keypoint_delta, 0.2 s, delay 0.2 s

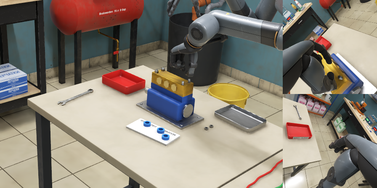R 208 524 1914, 0 100 0, -100 0 3, 96, tips 17 -13 122, 29 106 123, 6 107 125, -18 107 121. L 181 622 1498, 1 100 0, 48 0 -88, 10, tips 17 -28 108, 26 -65 109, 6 -44 75, -13 -40 67. Base. Camera 787, 2 43 90, 100 -5 0

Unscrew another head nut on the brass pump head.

R500500501500500499500501499 L437501572490500502509500499t500500500m500500499r500500499 B500500500
